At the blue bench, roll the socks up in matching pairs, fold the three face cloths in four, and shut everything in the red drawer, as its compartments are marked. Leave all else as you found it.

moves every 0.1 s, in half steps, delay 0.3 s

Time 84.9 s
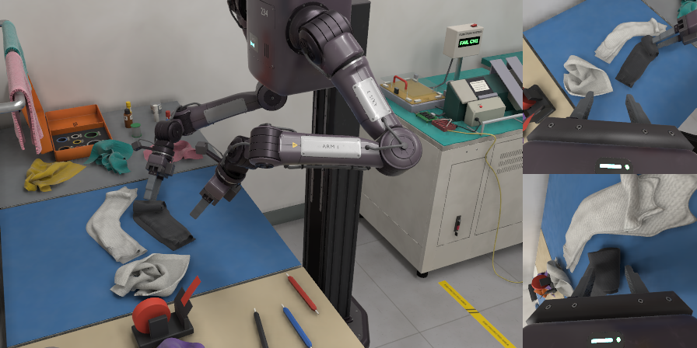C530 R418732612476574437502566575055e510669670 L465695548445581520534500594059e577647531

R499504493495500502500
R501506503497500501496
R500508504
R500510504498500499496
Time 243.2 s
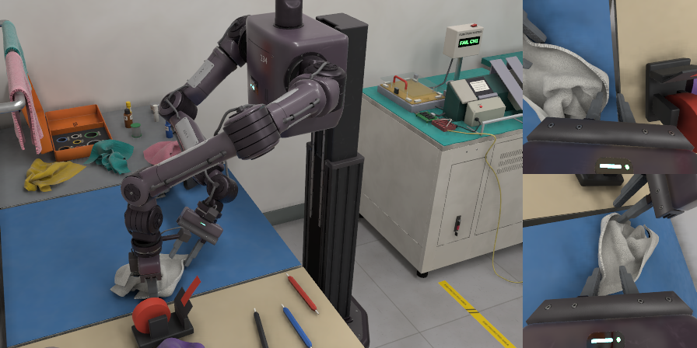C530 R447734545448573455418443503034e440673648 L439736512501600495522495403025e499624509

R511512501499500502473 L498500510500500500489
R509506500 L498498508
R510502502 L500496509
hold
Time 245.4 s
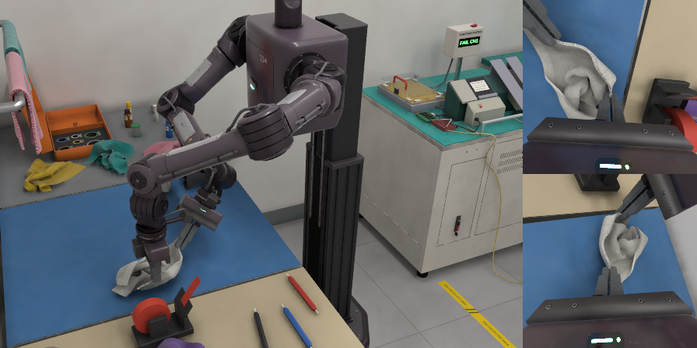C530 R449725550451572452418443497002e438674656 L441724520496600504550506414002e509621504

R492478521499492497500e493500525 L507478514505468509500
R492478521499490497500 L507480514506468507500e520496494
R491480520501490498500 L504480515506468507500
R490484522501490498500 L502480514503468508500
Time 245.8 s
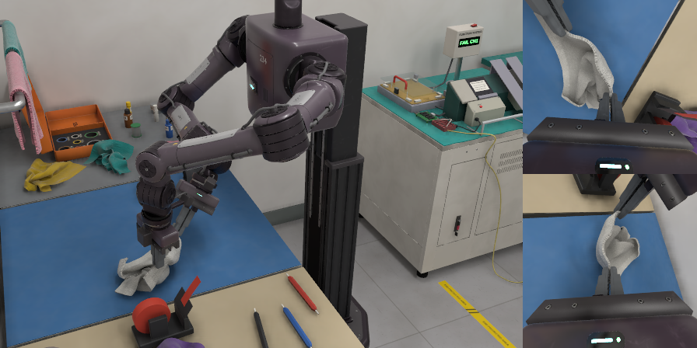C530 R447718555455573448418443492002e436675663 L442718523489599508569513429002e516621501

R491484520501492498500 L505482513504468506500
R490484517501492498500 L503484512506468507500
R489486519501490498500 L504486511505468509500
R490486517501490498500 L504486511505468509500
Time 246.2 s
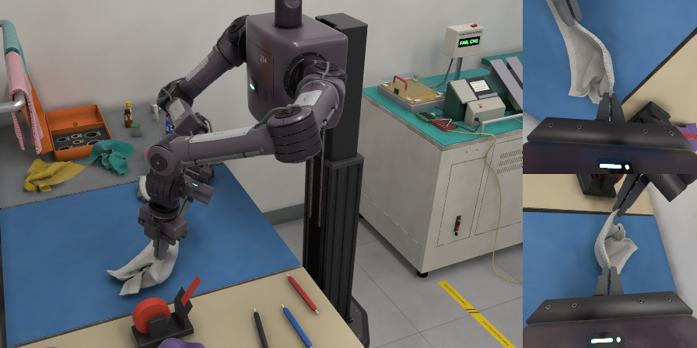C530 R445714559459573446418445486002e436675669 L442714526482598508584519449002e522621499

R490486517501490498500 L506486512506468507500
R490486517501490498500 L506486512504468506500
R491486515501492498500 L507486514504468506500
R491486514501492498500 L507486514505468509500
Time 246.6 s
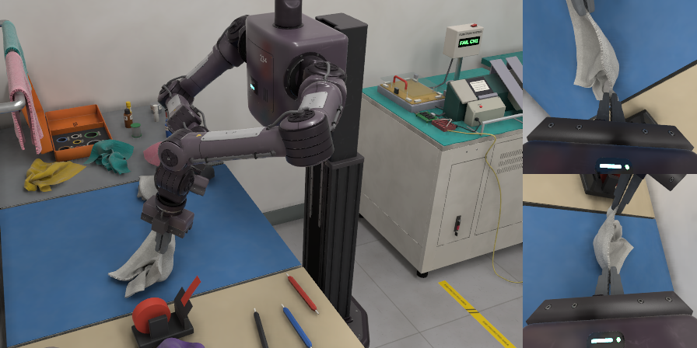C530 R442711562465574443418446480002e435674675 L443711528474596506592526471002e527622498

R490486513501490498500 L507486512501466512500
R487486509501490498500 L512486512498466513500
R485486508501490498500 L514484513498466513500
R483484508499492497500 L514486513498466514500
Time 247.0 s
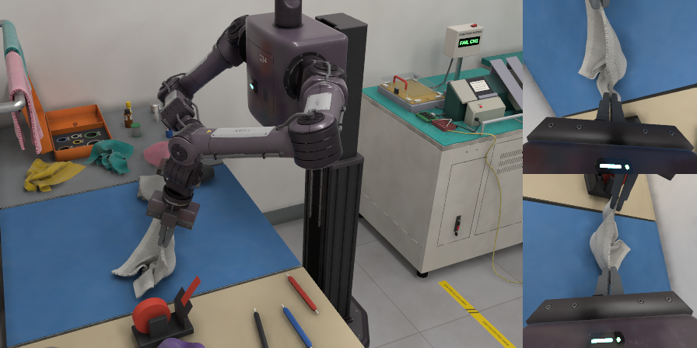C530 R440708565469575441419447474002e434673678 L444708530467594501594533496002e531623497

R484486506499492497500 L513488515498466514500e496496498
R484488506501490498500 L514488513498466513500
R488490507504490497500 L511488510498466513500
R491490505501492498500 L509490509497468512500
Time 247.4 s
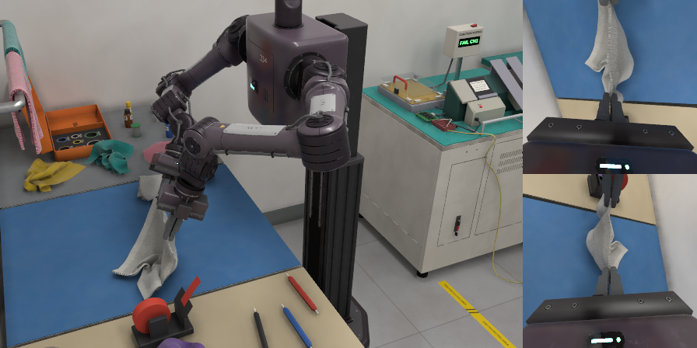C530 R436706566475575439420448469002e433671681 L447706532458590490588543519002e534623497

R495494502500494500500 L506494505497480507500
hold
hold
hold
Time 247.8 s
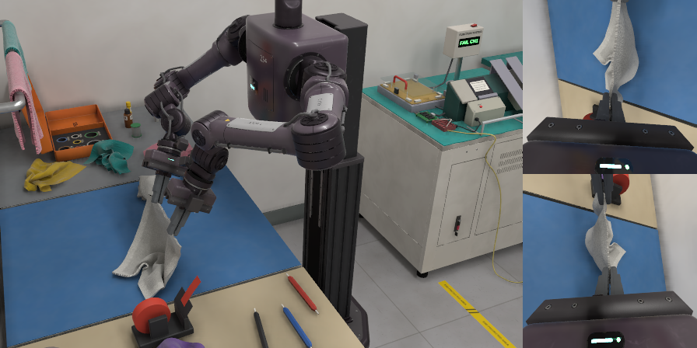C530 R434704567479576439422450464002e431669682 L449704534455587479579550536002e531623497

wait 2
L501496503
R503492504e503498499 L501490503e500492500
R503478504e503484499 L501478503e500478500
R502464501e501466498 L501464503e500466500
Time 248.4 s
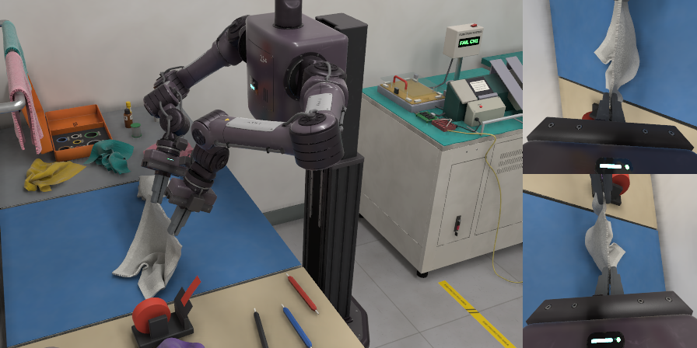C530 R433704567479576439422450463002e431669682 L449704534455587479579550536002e531623497

R502452501e499456497 L501454503e500456500
R501444503e495452496 L501446503e500452500
R501444503e496452494 L501444503e500454500
R501452503e497456496 L501452503e500456500
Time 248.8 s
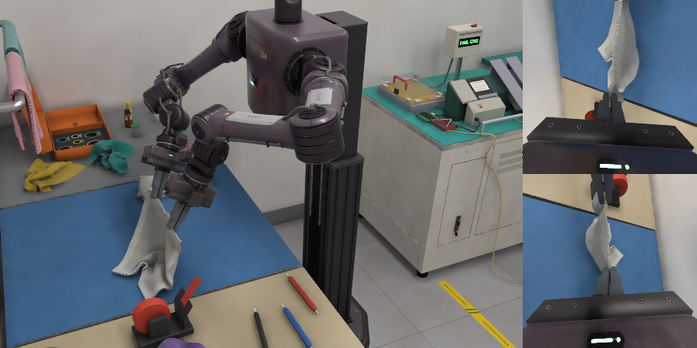C530 R434698567479576439422450463002e432663681 L449698534455587479579550536002e531616497

R502460501e500460500 L501460503e500458500
R501460503e500458500 L501458503e500458500
R503456504e498456499 L503456504e500458500
R503456504e498458499 L503456504e500458500
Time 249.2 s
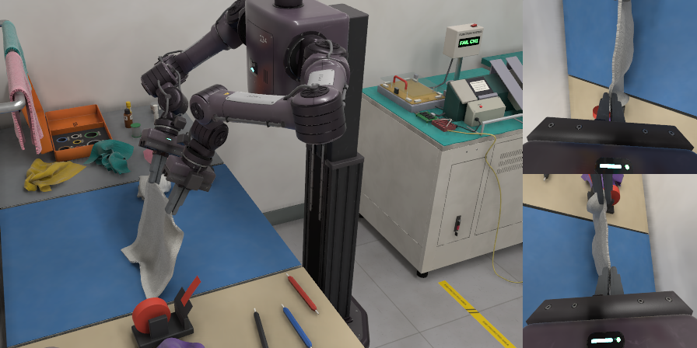C530 R434687567479576439422450464002e431653681 L449687534455587479579550536002e531606497

R501458503e500460500 L501458503e500460500
R501460503e500460500 L501458503e498460499
R501466503e502462501 L501464503e497462501
R501476503e503468504 L501476503e497468501
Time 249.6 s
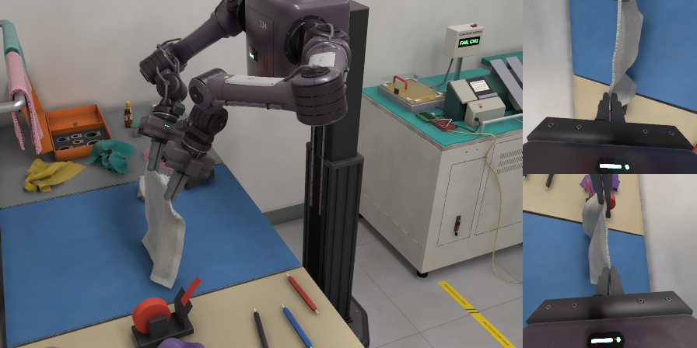C530 R434678567479576439422450464002e431643681 L449678534455587479579550536002e531596497

hold
hold
L499498502501500503500
hold
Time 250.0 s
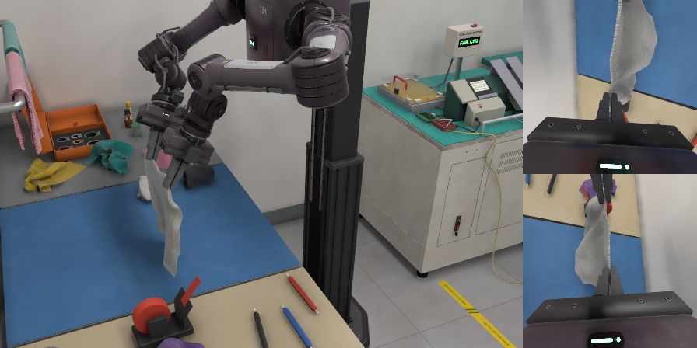C530 R434671567479576439422450463002e432637682 L449671534455587479579550536002e531590497

hold
L503496504
hold
hold
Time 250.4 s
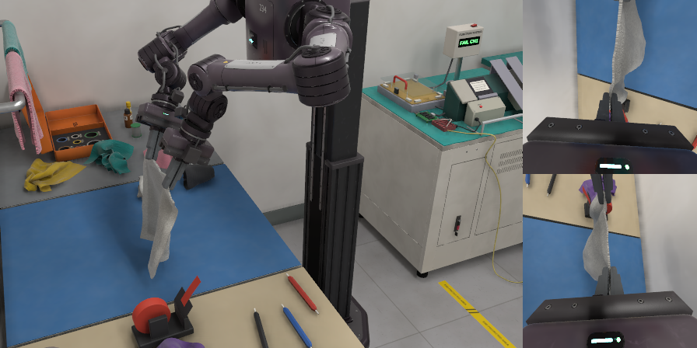C530 R433672567479576439422450463002e432637682 L449672534454586479578550536002e532590497

B495500500
B482500500
B466500499
B455500499
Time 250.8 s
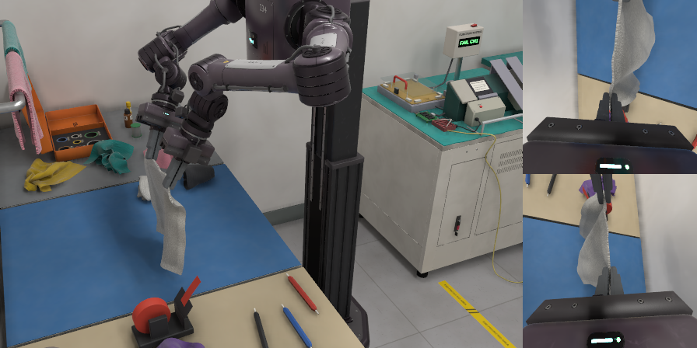C530 R434672567479576439422450463002e432637682 L449672534454586479578550536002e532590498

B451500500
R506496505500500500500 B457500500
B470500500
B487500500
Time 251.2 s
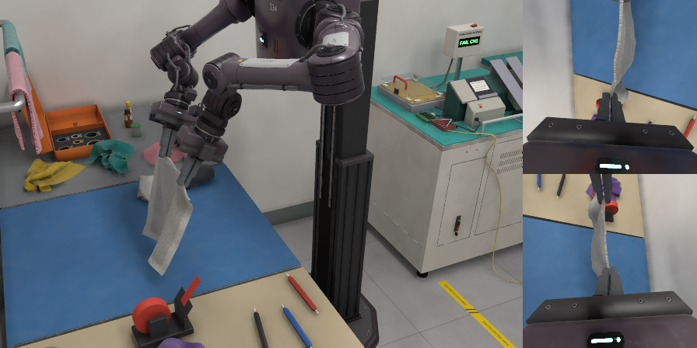C530 R448672574479576439422450464002e449637690 L463671541454586479578551536002e549590505

hold
hold
hold
hold
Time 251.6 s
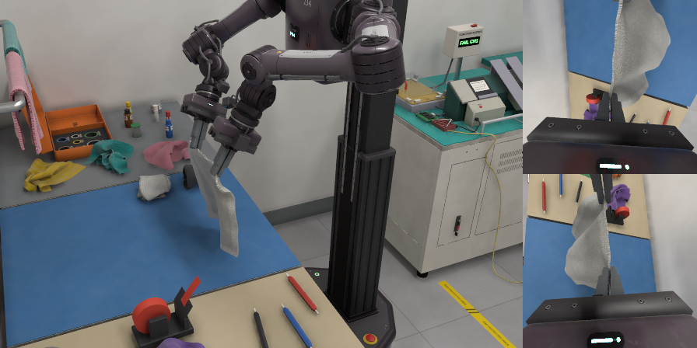C530 R459671579479576439422449464002e456637693 L475671546453586479578551536002e555590509

hold
hold
hold
hold
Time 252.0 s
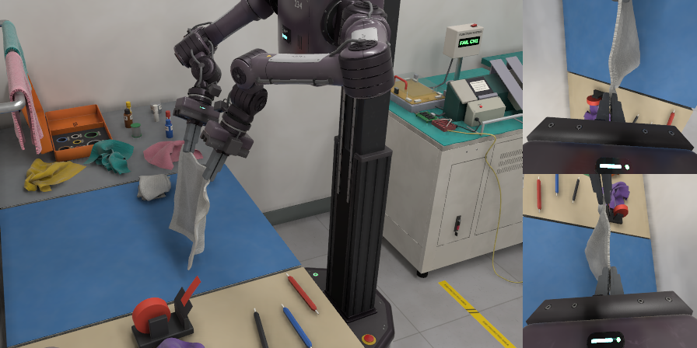C530 R457672578480576439421450464002e456637693 L472672545454586479578550536002e555590508

hold
hold
hold
hold
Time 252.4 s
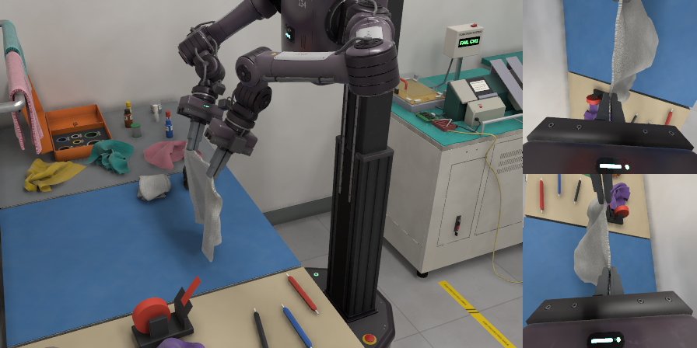C530 R457672578480577439421450464002e456637693 L473672545454586479578550536002e555590509

hold
hold
hold
hold
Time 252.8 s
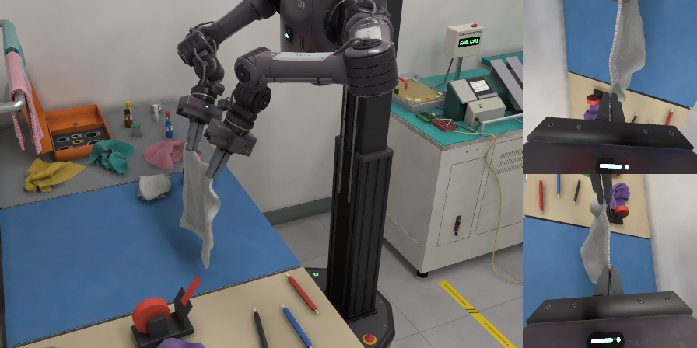C530 R457671578479576439421450464002e456637693 L473671545454586479578551536002e555590509

hold
R503498504
hold
hold
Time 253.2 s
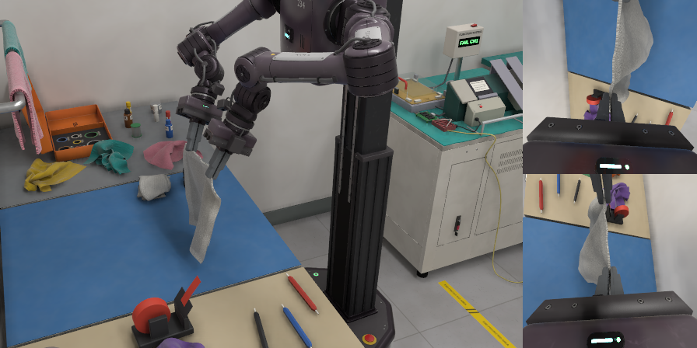C530 R457672578480576439421450464002e456637693 L473671545454586479578550536002e555590509

hold
hold
hold
hold
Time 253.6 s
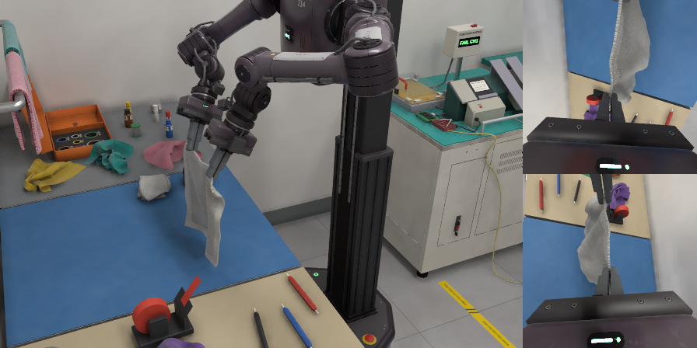C530 R457672578480576439421450464002e456637693 L473671545454586479578550536002e555590509

hold
hold
hold
hold
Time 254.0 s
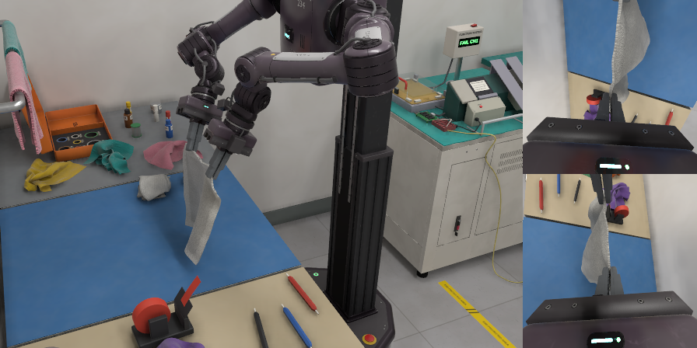C530 R457672578480576439421450464002e456637693 L473671545454586479578550536002e555590509

hold
hold
hold
hold
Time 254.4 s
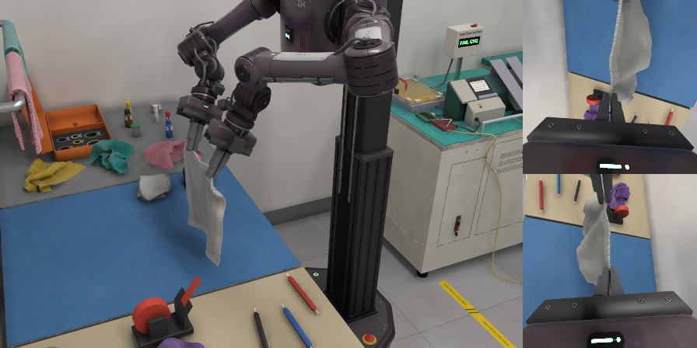C530 R457672578480576439421450464002e456637693 L473671545454586479578550536002e555590509

hold
hold
hold
hold
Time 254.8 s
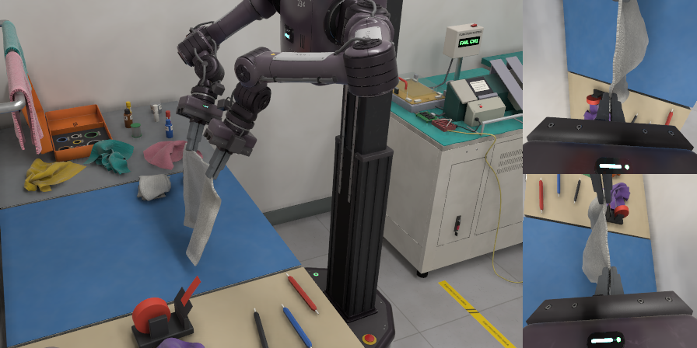C530 R457672578480576439421450464002e456637693 L473671545454586479578550536002e555590509

hold
hold
hold
hold
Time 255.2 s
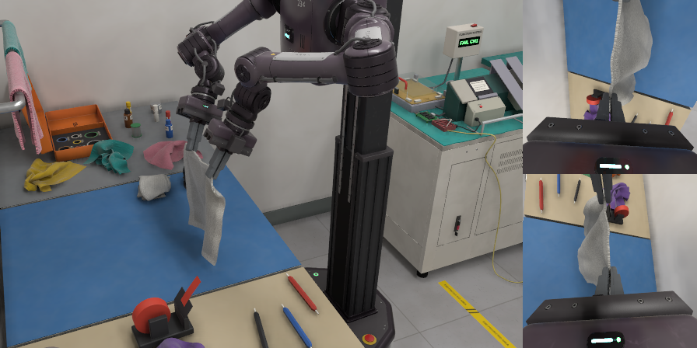C530 R457672578480576439421450464002e456637693 L473671545454586479578550536002e555590509

hold
hold
R528502515503500495500 L528502515502500496500
R556506531504500491500 L557506529504500491500
